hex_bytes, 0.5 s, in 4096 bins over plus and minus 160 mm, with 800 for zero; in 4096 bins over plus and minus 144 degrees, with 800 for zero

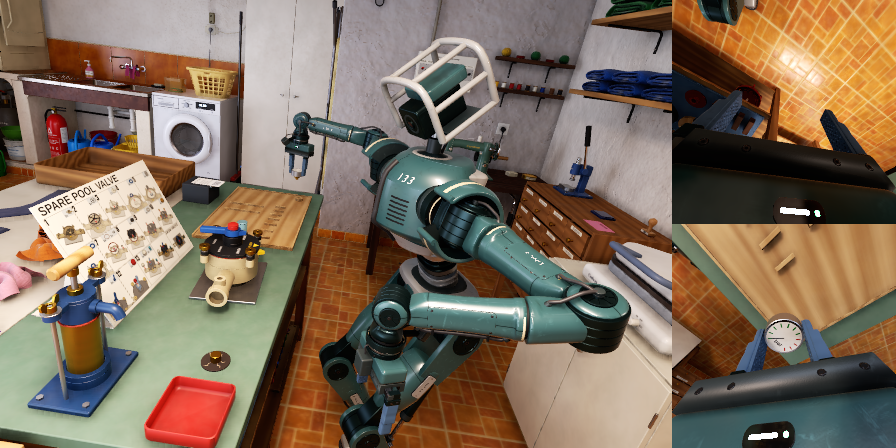R -104 462 1630, -1 100 1, -89 -1 45, 48. L 141 584 573, 0 100 0, 27 0 -96, 110. Base. Camera 1437, 5 38 92, 99 -12 0

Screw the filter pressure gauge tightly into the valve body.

DC36C150A8018056B4A9F800800800800800800000800800800
